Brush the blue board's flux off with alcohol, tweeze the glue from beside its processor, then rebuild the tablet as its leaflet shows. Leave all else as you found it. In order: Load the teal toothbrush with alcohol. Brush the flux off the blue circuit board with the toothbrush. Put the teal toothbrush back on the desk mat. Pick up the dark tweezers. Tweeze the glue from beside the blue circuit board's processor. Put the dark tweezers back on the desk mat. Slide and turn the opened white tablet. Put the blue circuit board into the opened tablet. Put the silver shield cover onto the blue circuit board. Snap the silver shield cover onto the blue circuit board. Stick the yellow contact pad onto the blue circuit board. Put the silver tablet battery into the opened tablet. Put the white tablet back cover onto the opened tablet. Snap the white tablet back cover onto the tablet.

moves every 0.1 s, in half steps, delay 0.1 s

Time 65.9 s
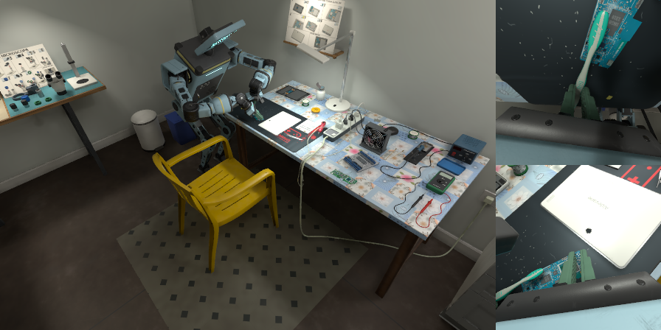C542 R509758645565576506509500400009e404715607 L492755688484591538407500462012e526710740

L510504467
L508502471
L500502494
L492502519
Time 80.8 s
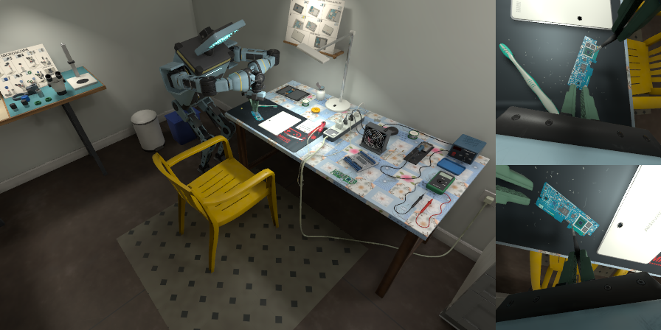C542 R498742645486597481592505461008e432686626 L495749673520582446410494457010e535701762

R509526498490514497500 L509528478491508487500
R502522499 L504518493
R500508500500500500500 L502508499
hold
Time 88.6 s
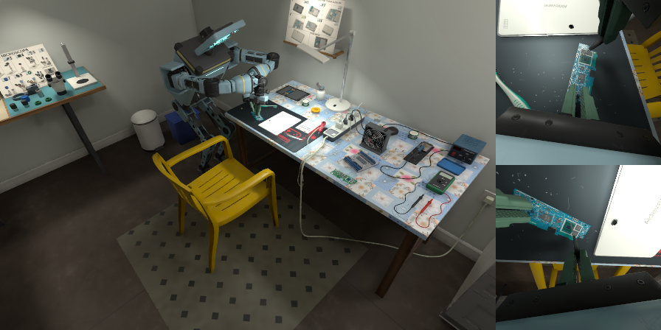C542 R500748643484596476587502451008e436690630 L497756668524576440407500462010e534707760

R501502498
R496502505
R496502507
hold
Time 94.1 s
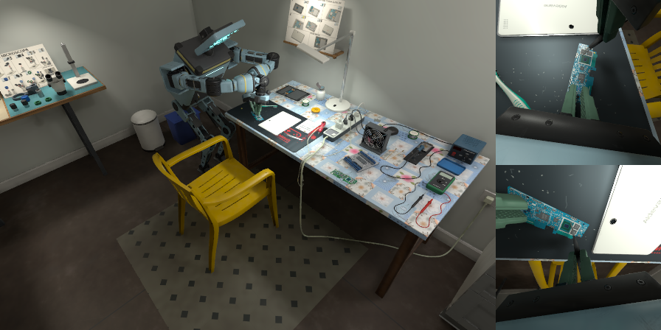C542 R501748642481593469588502452008e439690633 L497756668524576440407500463010e534707760

R501502496
R499502502
R498502506
R498502508
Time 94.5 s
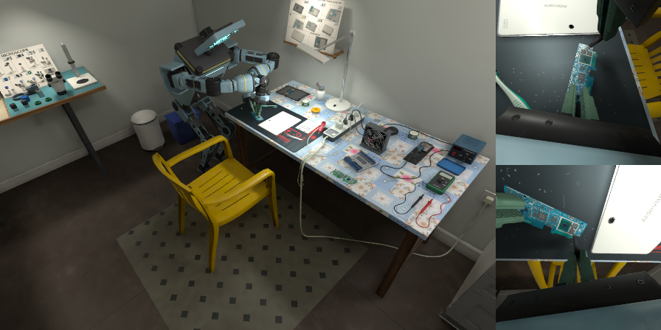C542 R501748642481593469587501451008e438690633 L497756668524576440407500463010e534707760

R499502504
R500502500
R503502497
R504502495
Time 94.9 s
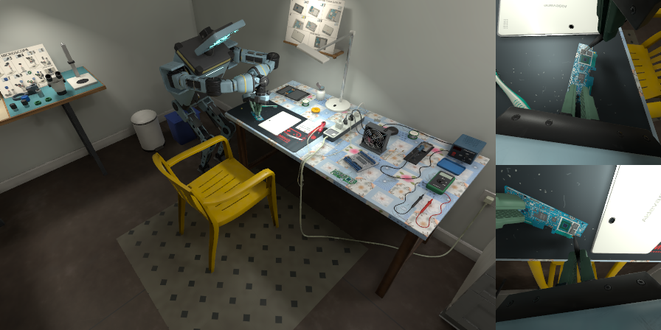C542 R501748642481593469587501451008e438690633 L497756668524576440407500462010e534707760

R501502498
R499502502
R498502506498500499500
R498502508
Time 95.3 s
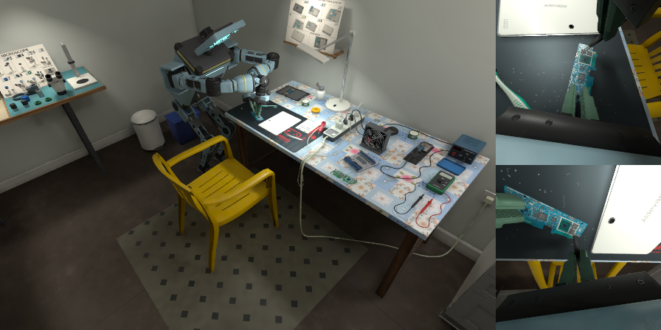C542 R501748642481593469587501451008e438690633 L497756668524576440407500462010e534707760

R499502504
R500502500
R501502496
R504502495
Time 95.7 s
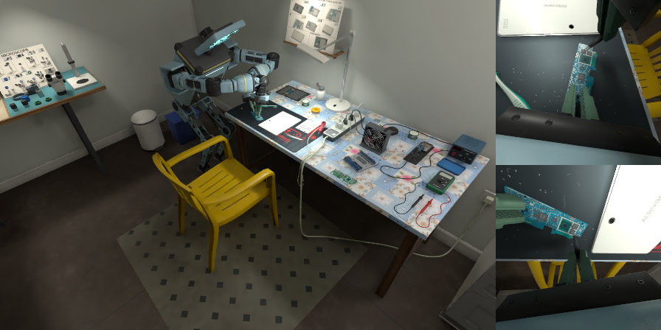C542 R501748642482593468587501451008e438690633 L497756668524576440407500462010e534707760

R501502496
R499500502
R498500506
R498502508
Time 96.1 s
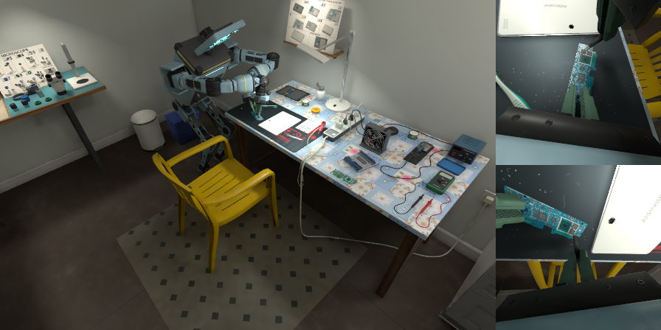C542 R501748642482593469587501451008e438690633 L497756668524576440407500463010e534707760

R499502504
R500502500
R501502496
R502502492
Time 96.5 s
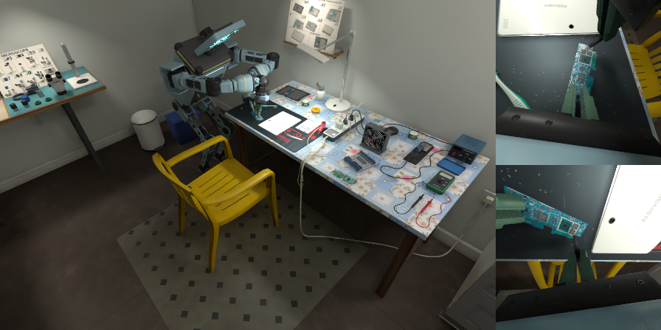C542 R501748642482593468587501451008e438690633 L497756668524576440407500463010e534707760

hold
hold
hold
R501494496
R500486494
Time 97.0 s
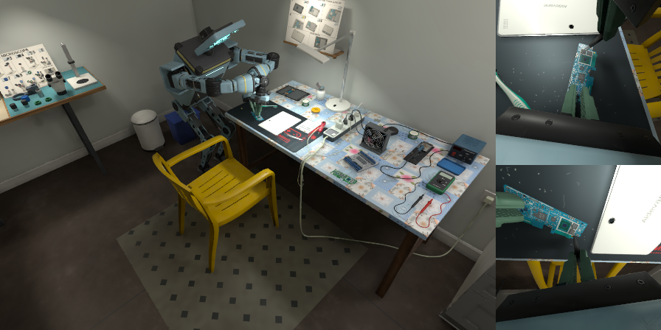C542 R501748642481593469588502452008e438690633 L497756668524576440407500463010e534707760

R496486491
R495492488
R496498493
R499500498
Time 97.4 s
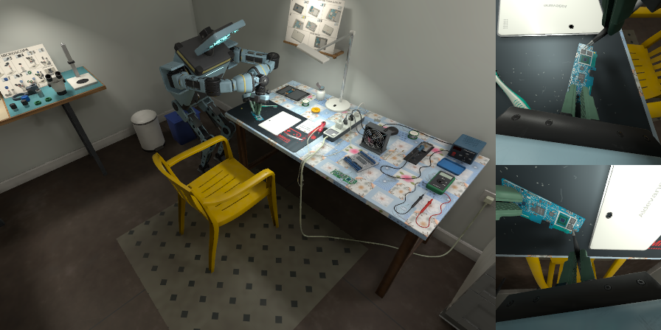C542 R501746640482593469587501452008e437689632 L497756668524576440407500463010e534707760

hold
hold
R498500508499514502500
R496500515497526503500
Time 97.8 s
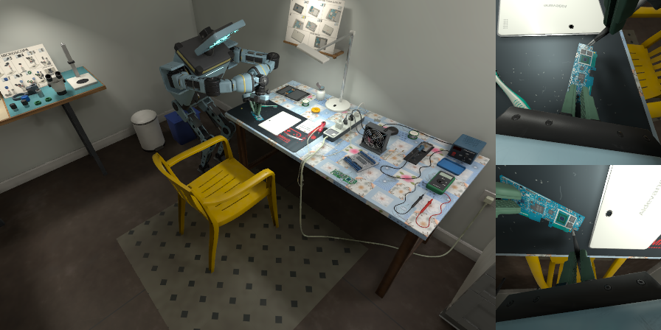C542 R500746640481593469587501450008e437689631 L497756668524576440407500463010e534707760

R494502521495534503500e518496524
R492504521494538505500e517486528
R493504517497532503500e514484523
R496504513499524502500e510486517
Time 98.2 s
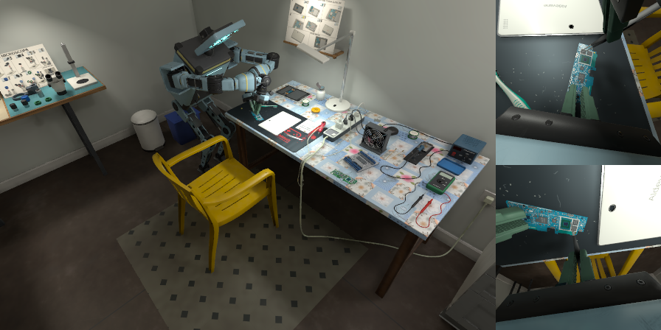C542 R499746644470591472571501430008e441688636 L497756668524576440407500463010e534707760

R498504506499512502500
R499502502
R500502500500500500500
L500508500
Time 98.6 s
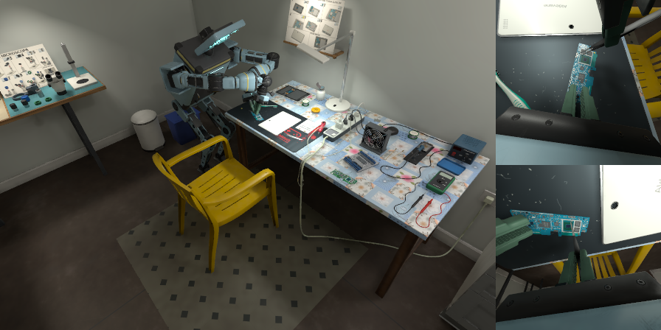C542 R498747645468591474566502425008e442687639 L497756668524576440407500463010e534707760

hold
R501504498 L500506500
R501508498
hold
hold
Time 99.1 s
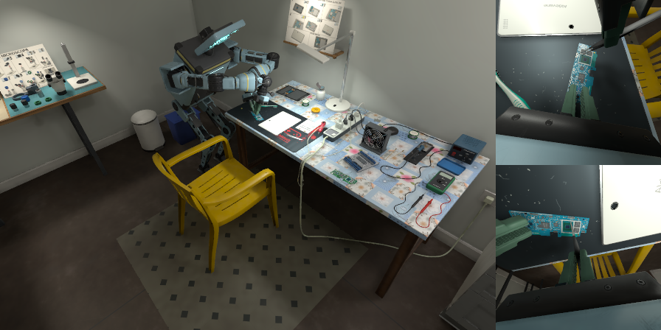C542 R498748645468591474565502424008e442687639 L497756668524576440407500463010e534707760

hold
R501504498
R501502496
R504502495
hold
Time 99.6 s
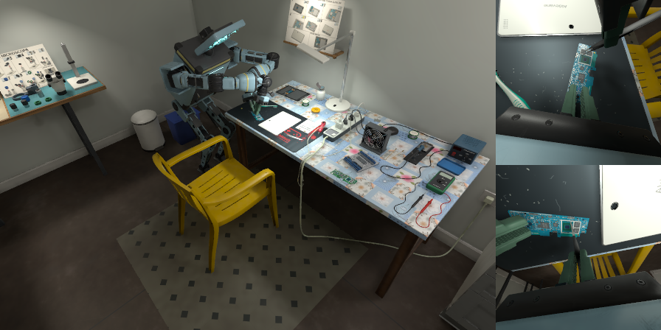C542 R498748645468591474566502425008e442687639 L497756668524576440407500462010e534707760

R500502500
R499504504
R498502508
R498502508500500500500
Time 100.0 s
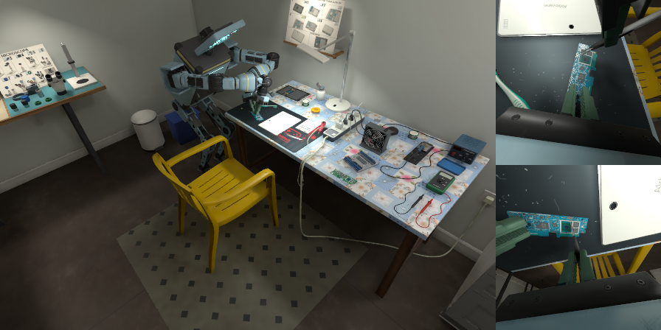C542 R498748645468591474565501424008e442687639 L497756668524576440407500462010e534707760

hold
R500502500
R503502497
R503502497
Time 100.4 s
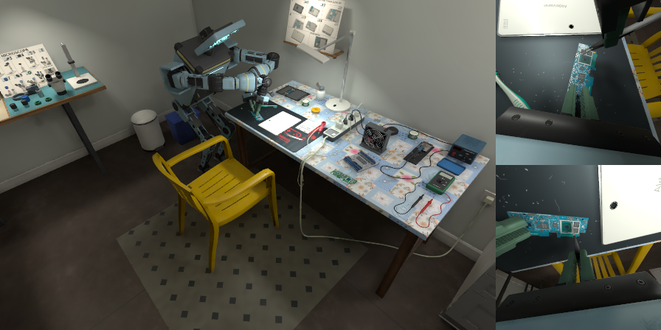C542 R498748645468591474565501424008e442687638 L497756668524576440407500462010e534707760

R500502500
R499504504
R498502506
R498502508
